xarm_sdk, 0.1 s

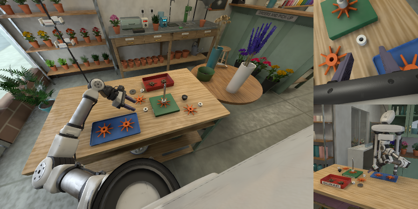R 691 -46 75, -20 -68 -71, -96 28 0, 55. Base. Camera 243 -28 560, 62 -24 -75, -36 -93 0
arm.set_servo_cartesian([690.9, -46.2, 75.0, 179.9, -44.7, -106.2])
arm.set_gripper_position(423)
base.move(0.0, 0.0, 0.0)

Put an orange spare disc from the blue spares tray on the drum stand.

arm.set_servo_cartesian([649.4, -12.1, 72.0, 179.2, -44.7, -112.2])
